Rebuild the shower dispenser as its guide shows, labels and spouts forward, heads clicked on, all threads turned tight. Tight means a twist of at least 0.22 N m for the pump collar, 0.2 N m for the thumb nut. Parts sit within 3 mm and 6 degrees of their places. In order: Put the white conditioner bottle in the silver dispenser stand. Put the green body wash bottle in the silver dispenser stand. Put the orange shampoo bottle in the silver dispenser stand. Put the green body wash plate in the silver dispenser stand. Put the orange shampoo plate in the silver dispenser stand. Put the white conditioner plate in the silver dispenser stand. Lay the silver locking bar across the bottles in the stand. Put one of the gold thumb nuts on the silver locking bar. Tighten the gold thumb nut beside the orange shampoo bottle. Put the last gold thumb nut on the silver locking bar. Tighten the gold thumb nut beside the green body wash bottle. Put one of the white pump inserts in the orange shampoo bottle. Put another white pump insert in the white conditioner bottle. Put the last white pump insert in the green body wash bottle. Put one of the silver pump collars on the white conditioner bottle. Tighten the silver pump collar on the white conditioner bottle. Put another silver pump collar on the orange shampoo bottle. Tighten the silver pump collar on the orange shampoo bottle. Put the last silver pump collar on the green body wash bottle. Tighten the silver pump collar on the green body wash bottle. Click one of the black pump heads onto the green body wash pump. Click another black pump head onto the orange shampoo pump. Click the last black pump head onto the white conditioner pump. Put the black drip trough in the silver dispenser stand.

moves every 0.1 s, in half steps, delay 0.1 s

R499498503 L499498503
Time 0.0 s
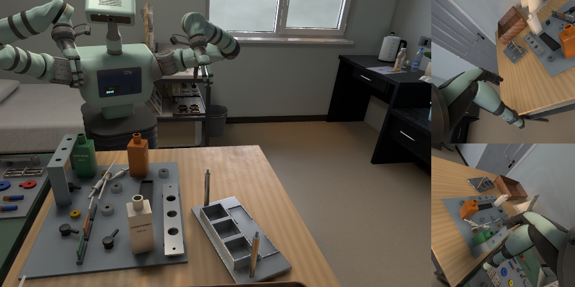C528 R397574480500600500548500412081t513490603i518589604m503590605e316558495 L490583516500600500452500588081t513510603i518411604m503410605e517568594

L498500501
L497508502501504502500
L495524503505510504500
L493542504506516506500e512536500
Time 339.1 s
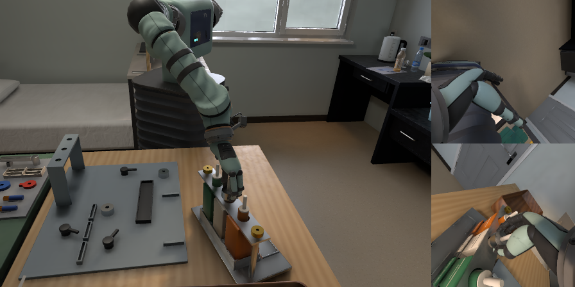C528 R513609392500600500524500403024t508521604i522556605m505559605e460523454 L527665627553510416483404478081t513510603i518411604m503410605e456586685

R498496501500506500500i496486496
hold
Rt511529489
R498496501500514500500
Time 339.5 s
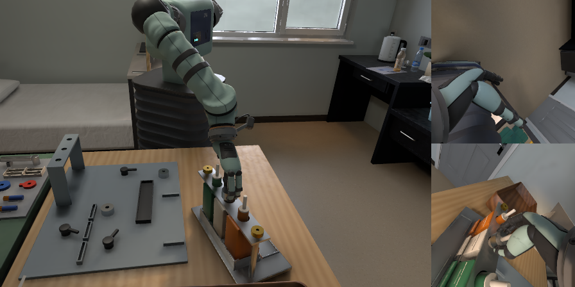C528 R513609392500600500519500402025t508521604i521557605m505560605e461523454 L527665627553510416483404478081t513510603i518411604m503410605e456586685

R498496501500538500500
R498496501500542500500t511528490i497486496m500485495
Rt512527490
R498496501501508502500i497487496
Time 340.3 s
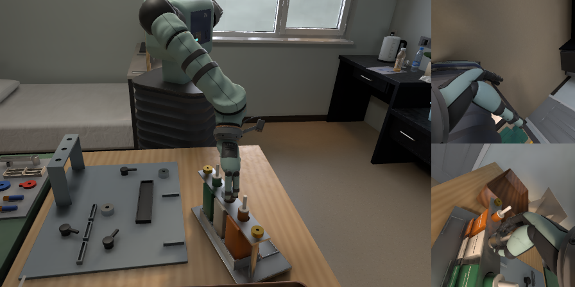C528 R513608392500600500497500400025t508521604i522556605m506560605e465524454 L527665627553510416483404478081t513510603i518411604m503410605e456586685

R498496501500514500500i496489496m500487495
R498496501500538500500
R498496501500544500500t514524492m500488495
Rt515525491i496488496
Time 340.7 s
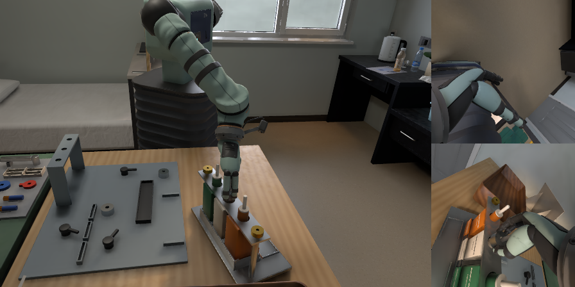C528 R513608392500600500481500402026t510520604i521556605m506560605e469525455 L527665627553510416483404478081t513510603i518411604m503410605e456586685

R495496503t509525490i497488496m499486494
Rt501523490i498487496m499483493
R491494508500502500500t492518492m500486495
Rt491514495i499490497
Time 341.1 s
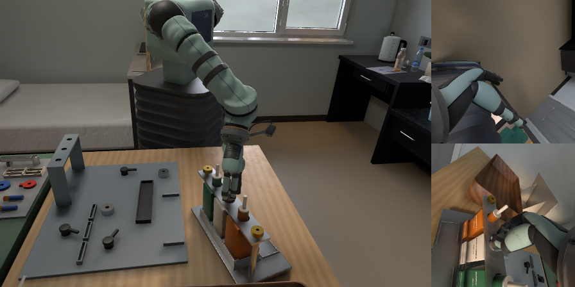C528 R514609391500600500475500403008t526534600i520552604m505557604e470525455 L528665626553510416484404478081t513510603i518411604m503410605e456586685

Rt492510497i498493498m500490497
Rt490497501i499503500m500498499
Rt489482504i501513501m500508500
Rt488476504i501516501m500511501
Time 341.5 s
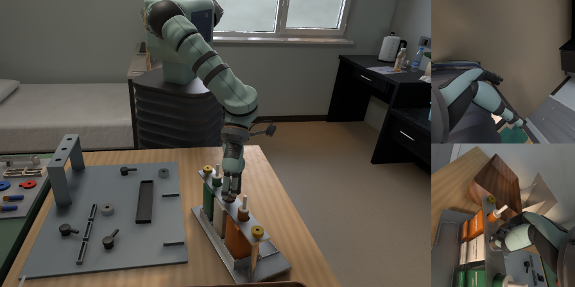C528 R514609391500600500474500403011t525533601i520554604m505559605e470525455 L528665626553510416484404478081t513510603i518411604m503410605e456586685

Rt486474503i500516501m500511501
Rt487481500i499508500m500506500
Rt495494500i499502500
Rt500501500m500499500
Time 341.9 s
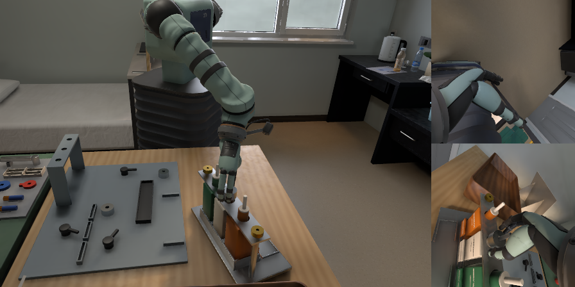C528 R512608392500600500474500404051t511506604i520570605m505570605e470525455 L527665627553510416483404478081t513510603i518411604m503410605e456586685

hold
Rt502503500
Rt501502500
hold
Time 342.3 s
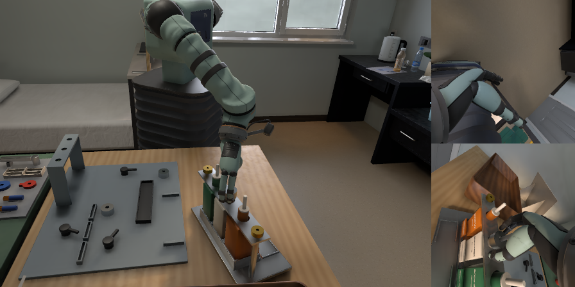C528 R513609392500600500474500403048t512509605i520569605m505569605e470525455 L527665627553510416483404478081t513510603i518411604m503410605e456586685

hold
hold
R501490502
R501478502
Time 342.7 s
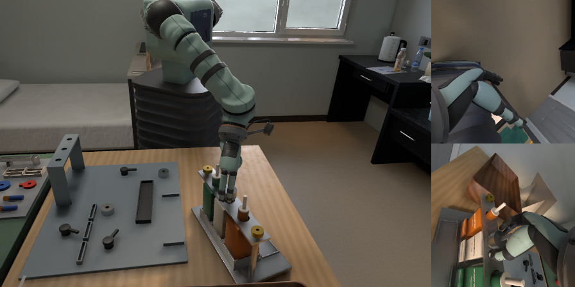C528 R513608392500600500474500403047t512509605i520569605m505569606e470525455 L527665627553510416483404478081t513510603i518411604m503410605e456586685

R499460503500502500500
R498442504500506500500
R487436517500514500500e473466503
R474438538500526500500e462464503
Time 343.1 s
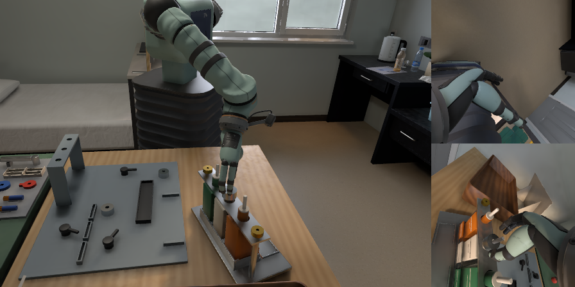C528 R513599392500600500471500404047t512510605i520569605m505569606e466519455 L527665627553510416483404478081t513510603i518411604m503410605e456586685

R459454559501532502500e453466504
R445478579501536502500e443476503
R437494589501538502500e438486503
R434498591501540502500
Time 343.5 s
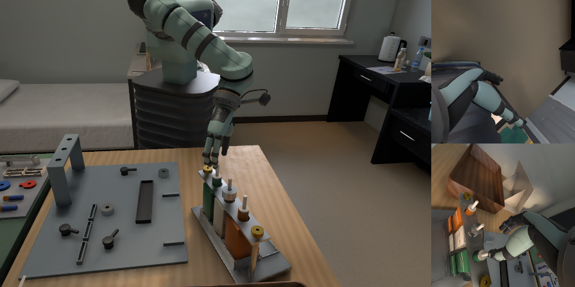C528 R503592406500600500449500414047t512510605i520569605m505569606e453513456 L527665627553510416483404478081t513510603i518411604m503410605e456586685

R434498591501540502500
R434498591501538502500
R434498591503538501500
R435498592503540501500
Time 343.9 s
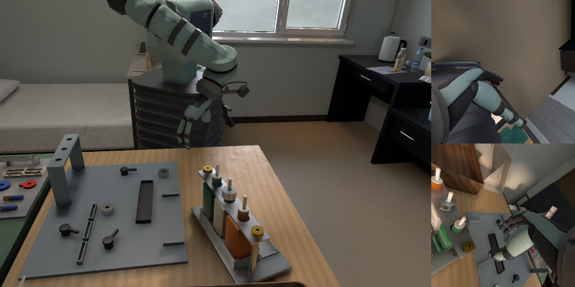C528 R488592425500600499426500432047t512510605i520569605m505569606e441513458 L527665627553510416483404478081t513510603i518411604m503410605e456586685

R437498591501540502500
R436498590501538502500
R439512583504538502500
R448536572504540502500
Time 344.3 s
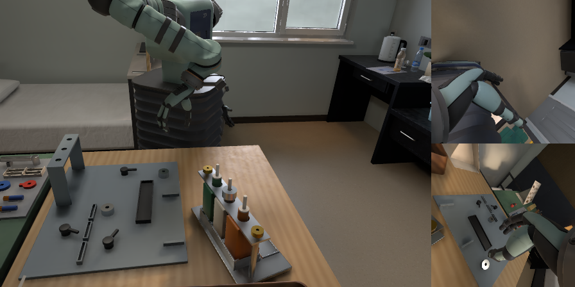C528 R474592445501600499410501456047t512510605i520569605m505569606e430514460 L527665627553510416483404478081t513510603i518411604m503410605e456586685

R462562557501538502500
R477588535501532502500
R488600519503530501500e558524476
R492602514503528501500e558540476
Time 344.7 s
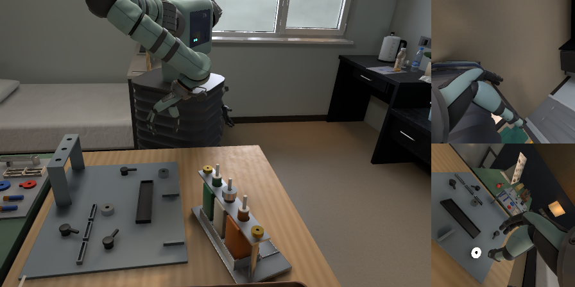C528 R466608455500600500402500481047t512510605i520569605m505569606e438517457 L527665627553509416483404478081t513510603i518411604m503410605e456586685

R492594514500524500500e554542481
R493580511499520498500
R494560509499516498500
R497538507500510500500
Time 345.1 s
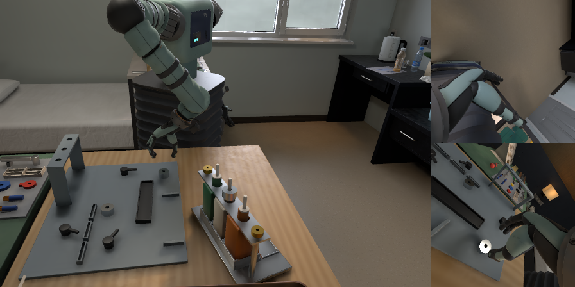C528 R464629457500600500400500499047t512510605i520569605m505569606e448527453 L527665627553510416483404478081t513510603i518411604m503410605e456586685

R499522506502504499500
R501508502
R501500502500502500500
R501498502
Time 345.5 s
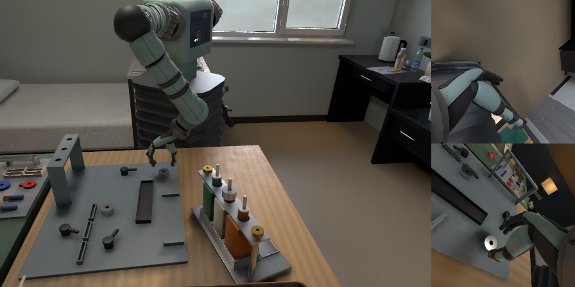C528 R464633458500600501400500502047t512510605i520569605m505569606e450529453 L527665627553510416483404478081t513510603i518411604m503410605e456586685

hold
hold
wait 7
R502498499
hold
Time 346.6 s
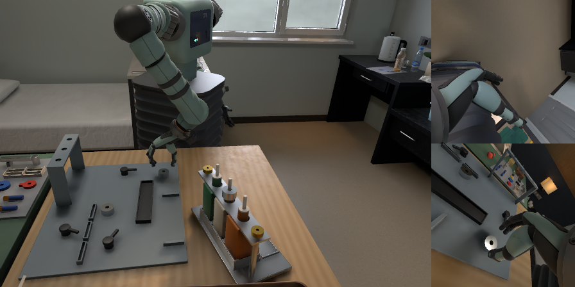C528 R464634458500600501400500503047t512510605i520569605m505569606e450529453 L527665627553510416483404478081t513510603i518411604m503410605e456586685

hold
hold
R501508502499496498500
R501518502499494498500
R500526500498496501500
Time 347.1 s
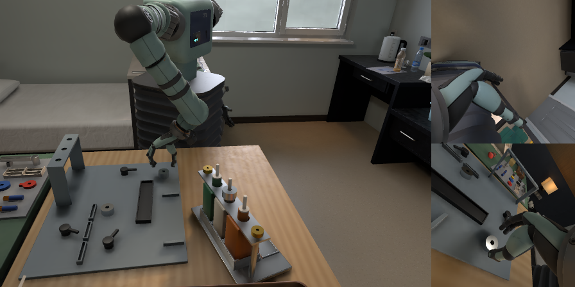C528 R464635458500600500400500501047t512510605i520569605m505569606e451530453 L527665627553510416483404478081t513510603i518411604m503410605e456586685

R500530500498498501500
R501524502
R501516502
R501508502
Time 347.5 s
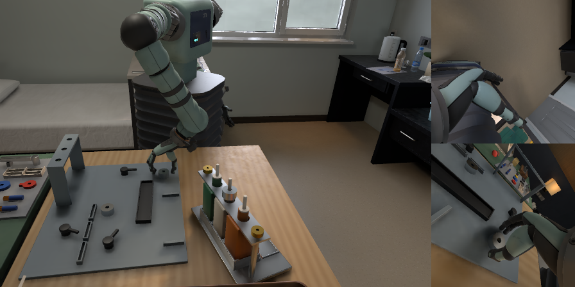C528 R464641458500600500400500500047t512510605i520569605m505569606e454535453 L527665627553510416483404478081t513510603i518411604m503410605e456586685

hold
hold
hold
Rt500505500i500495500m500495500
hold
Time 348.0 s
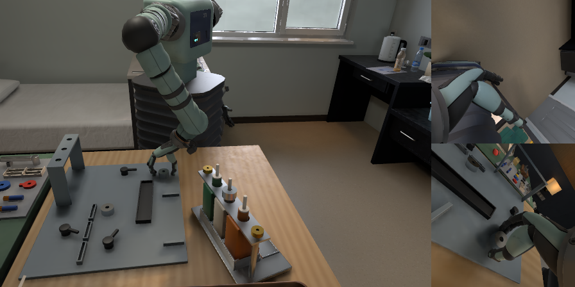C528 R464642458500600500400500500047t512510605i520569605m505569606e454535453 L527665627553510416483404478081t513510603i518411604m503410605e456586685

Ri500495500m500495500
Rt500504500i500495500m500495500
Rt500504500i500495500m500495500
Rt500504500i500494500m500495500
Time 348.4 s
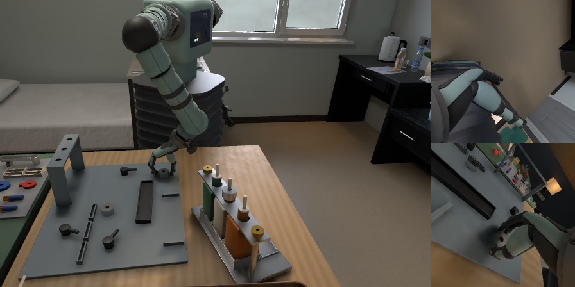C528 R464642458500600500400500500035t512515605i520563606m505562606e454535453 L527665627553510416483404478081t513510603i518411604m503410605e456586685

Rt500504500i500494500m500494500
Rt500500499i500494500m500499500
Rt500504499i500498499m500498499
Rt501513498i500496499m500496498
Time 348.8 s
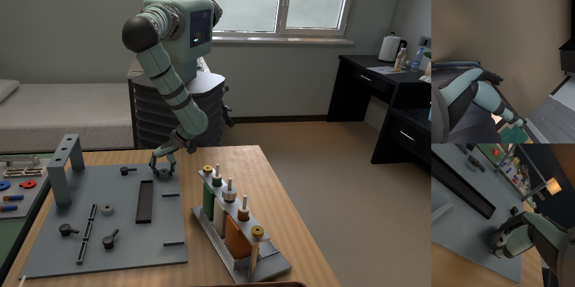C528 R464642458500600500400500500030t512515605i520557606m505558606e454535453 L527665627553510416483404478081t513510603i518411604m503410605e456586685

Rt502520496i499494498m500492497
Rt502521495i499492498m500491497
R500492500i499490497m500489496
R501482502i499489497
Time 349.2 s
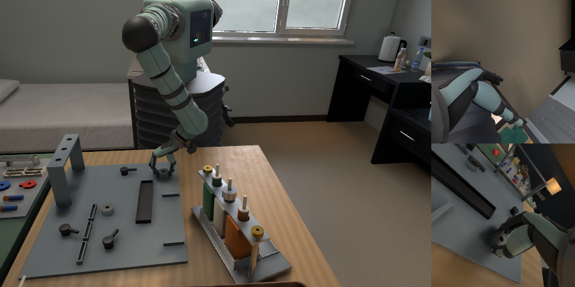C528 R464642458500600500400500500027t513518604i520558605m505558605e454535453 L527665627553510416483404478081t513510603i518411604m503410605e456586685

R501470502
R501458502
R501450502t502517496i498492498m499491497
R501450502t501515497i498493499m499492498
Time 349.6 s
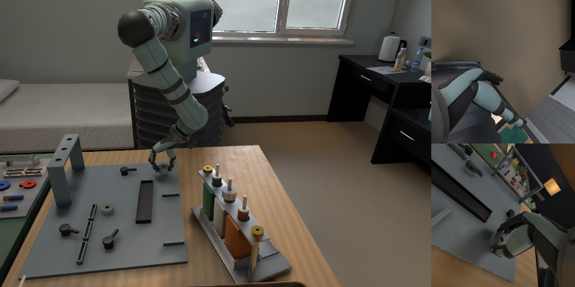C528 R464635458500600500400500500027t513518604i521557605m506558605e450529453 L527665627553510416483404478081t513510603i518411604m503410605e456586685

R501458502t502517496i498492498m500491497
R500470500t502519495i499491498m500490497
R502482499t502517496m500491497
Rt501514497i499493498m500493498
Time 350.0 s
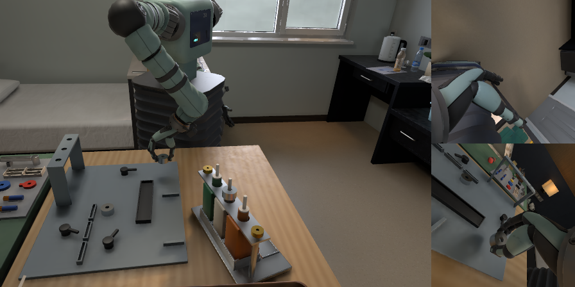C528 R464628458500600500400500500027t513518605i520557606m505558605e446525454 L527665627553510416483404478081t513510603i518411604m503410605e456586685

hold
hold
B500499504
B501498517
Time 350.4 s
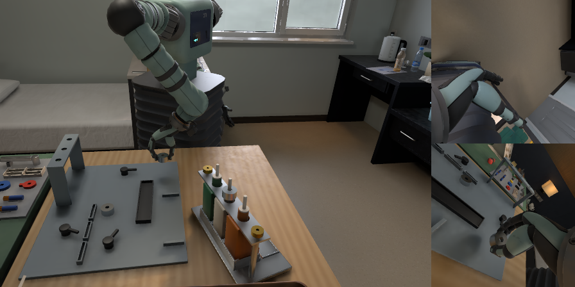C528 R464627458500600500400500500027t513518605i520557605m505558606e446525454 L527665627553510416483404478081t513510603i518411604m503410605e456586685

B502495535
B503493550
B503492559
B503492562
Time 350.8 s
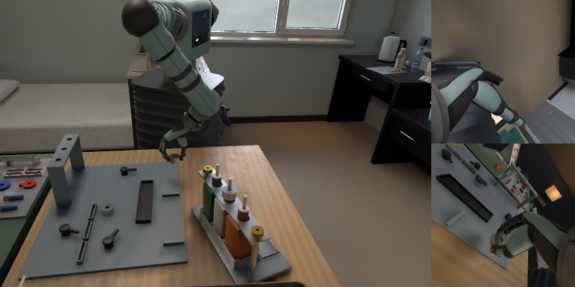C528 R479627456500600500401500488027t513518605i520557605m505558606e465525449 L522665631563509423486404477081t513510603i518411604m503410605e442586679

B503492559
B503493550
B502495536
B501497519
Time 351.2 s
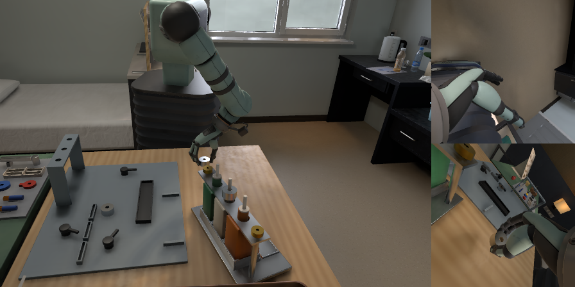C528 R500627455500600500404500471027t513518605i520557605m505558606e486525446 L514665635575510434490404474081t513510603i518411604m503410605e428586671

hold
hold
R500484500500496500500 B500500500
R501468497500492500500
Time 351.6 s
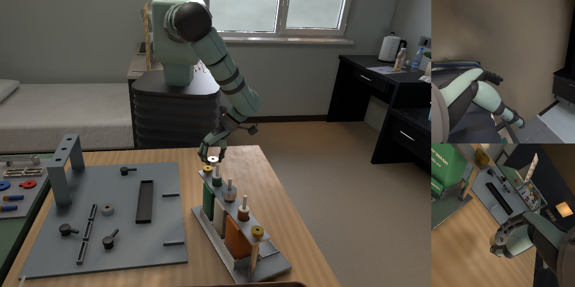C528 R503627455500600500405500469027t513518605i520557605m505558606e487525446 L513665636576510436491404474081t513510603i518411604m503410605e427586670

R503450493500486500500
R504436491500482500500
R504418491500478500500t501516496i499492498m499491497
R504404488498472501500t501518496i499491498
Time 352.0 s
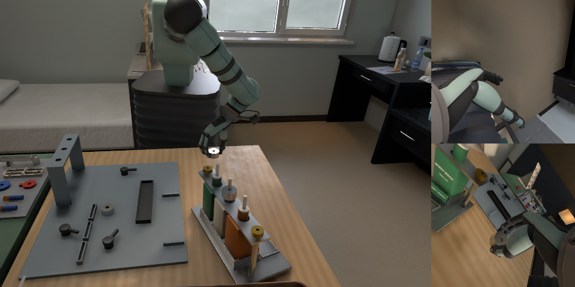C528 R504615453501600500409501458027t513518605i520557605m505558606e476518446 L513665635576510436491404474081t513510603i518411604m503410605e427586670

R506400482498468501500t502520494i499490497m500490496
R506404475498466501500m500490496
R511424458498466501500
R516450438499464503500
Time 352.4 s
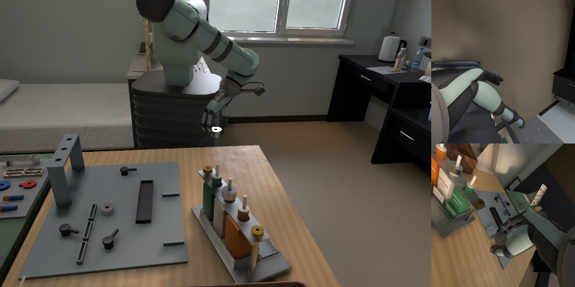C528 R505595448501600500422501438027t513518604i520557605m505558605e461514448 L512665636576509436490404474081t513510603i518411604m503410605e427586670

R521474423501462502500
R523492415500462500500
R523498412497462499500e485504502
R521498414497462499500e487506501
